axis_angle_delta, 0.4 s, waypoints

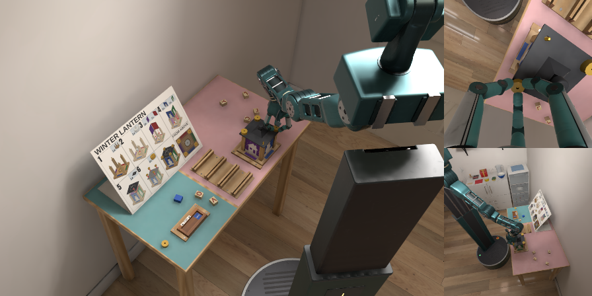R 517 78 140, 2 0 -100, 70 71 2, 19, tips 0 -18 151, 15 9 151, -15 9 151. Base. Camera -639 432 1469, 62 -7 -78, -10 -99 1

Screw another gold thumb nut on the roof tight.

position: 0.0 0.0 0.0; rotation: 0.02 0.01 -1.00 53.2; gripper: 0.4; thumb: 0.0 1.5 -0.8; index: -2.0 -1.2 -1.2; middle: 1.9 -1.1 -1.1
base: 0.0 0.0 0.0
